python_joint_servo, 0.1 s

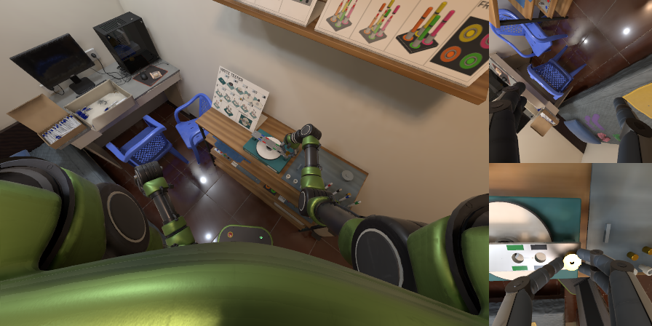R joints 5 20 69 35 -76 108, 607 -215 123, -4 -5 -100, -48 -88 6, 18, tips 0 -17 145, 12 18 146, -12 18 146. L joints 35 -18 124 -26 -106 -32, 327 462 215, 42 39 -82, -90 5 -44, 126, tips 0 75 145, 12 -74 147, -12 -74 147. Torso joints 816. Base. Camera 96 5 981, 44 4 -90, 8 -100 0
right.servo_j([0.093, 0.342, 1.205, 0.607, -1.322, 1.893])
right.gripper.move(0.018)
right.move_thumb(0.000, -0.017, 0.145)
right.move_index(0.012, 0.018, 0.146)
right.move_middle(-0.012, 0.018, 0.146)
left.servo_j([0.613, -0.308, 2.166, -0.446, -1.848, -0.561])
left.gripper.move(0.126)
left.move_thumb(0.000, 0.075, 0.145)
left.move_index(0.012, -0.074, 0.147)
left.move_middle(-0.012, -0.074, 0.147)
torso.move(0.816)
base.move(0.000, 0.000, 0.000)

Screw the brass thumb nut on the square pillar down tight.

right.servo_j([0.045, 0.246, 1.338, 0.346, -1.010, 2.552])
right.gripper.move(0.003)
right.move_thumb(0.000, -0.008, 0.142)
right.move_index(0.012, 0.011, 0.144)
right.move_middle(-0.012, 0.011, 0.144)
